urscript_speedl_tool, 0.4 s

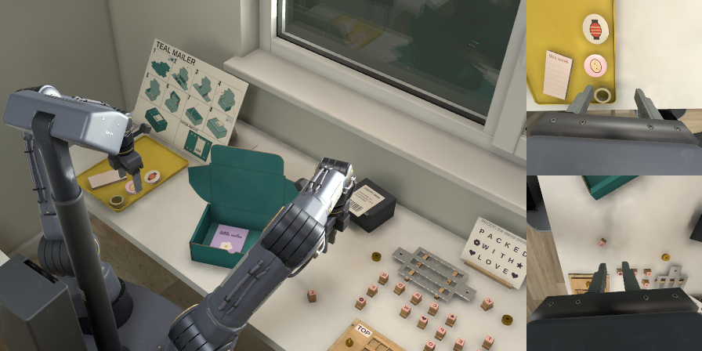R 156 1160 1056, 0 100 0, 57 0 82, 26. L -389 1253 1389, 2 100 4, 68 1 -74, 72. Base. Camera 1343, 0 66 75, 100 0 0

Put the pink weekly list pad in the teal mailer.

speedl(in_tool([0.001, 0.000, 0.000, 0.00, 0.00, 0.00]), a=5) # right
rq_move(194) # right
speedl(in_tool([-0.020, -0.259, 0.048, -0.04, -0.08, 0.48]), a=5) # left
rq_move(94) # left
set_base([0.000, 0.000, 0.000])
